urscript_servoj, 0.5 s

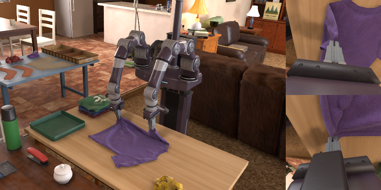R joints -13 44 42 68 5 40 -82, 418 -96 859, -25 0 -97, 97 1 -25, 3. L joints 0 39 33 77 0 39 -91, 460 191 913, -14 0 -99, 99 -1 -14, 3. Torso joints 788. Base. Camera 1608 934 1711, -74 -53 -40, -60 80 5
servoj([-0.2191, 0.7650, 0.7270, 1.1939, 0.0881, 0.7006, -1.4323]) # right
rq_move(246) # right
servoj([0.0033, 0.6858, 0.5697, 1.3520, -0.0012, 0.6764, -1.5800]) # left
rq_move(248) # left
set_torso([0.788])
set_base([0.000, 0.000, 0.0000])

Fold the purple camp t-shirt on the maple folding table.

servoj([-0.2058, 0.9059, 0.6443, 1.0678, 0.0868, 0.8271, -1.4394]) # right
rq_move(254) # right
servoj([-0.0011, 0.8963, 0.4871, 1.1463, 0.0001, 0.7491, -1.5762]) # left
rq_move(255) # left
